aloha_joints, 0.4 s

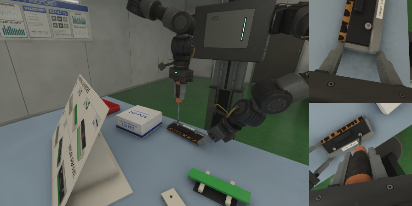R joints 102 9 -114 112 -66 3 37, 442 -77 169, 0 0 -100, -44 -90 0, 29. L joints 71 29 -110 91 -32 8 48, 469 71 18, -11 -60 -79, -98 18 0, 58. Torso joints 800. Base. Camera 1035 232 392, -75 -56 -36, -60 80 0
[1.242, 0.506, -1.915, 1.591, -0.567, 0.142, 0.839, 0.52, 1.773, 0.159, -1.983, 1.949, -1.144, 0.051, 0.639, 0.26, 0.800, 0.000, 0.000, 0.000]

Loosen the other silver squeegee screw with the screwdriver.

[1.241, 0.505, -1.915, 1.590, -0.566, 0.140, 0.840, 0.43, 1.760, 0.158, -1.992, 1.943, -1.137, 0.039, 0.639, 0.00, 0.800, 0.000, 0.000, 0.000]
